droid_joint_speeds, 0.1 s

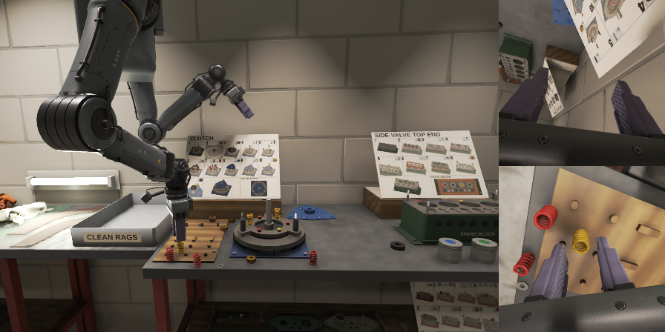R joints -23 30 -52 108 3 -71 48, 118 -113 60, 0 0 -100, -10 99 0, 37. L joints 1 6 -18 136 11 -97 -4, 460 148 432, 59 -14 -79, 23 97 0, 76. Torso joints 671. Base. Camera 42 -947 419, 35 92 -18, 93 -36 -2

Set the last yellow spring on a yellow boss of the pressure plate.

[0.04, -0.12, 0.05, -0.30, -0.06, 0.18, -0.02, 0.61, -0.01, 0.00, 0.00, 0.00, 0.00, 0.00, 0.00, 0.19, 0.001, 0.000, 0.000, 0.00]
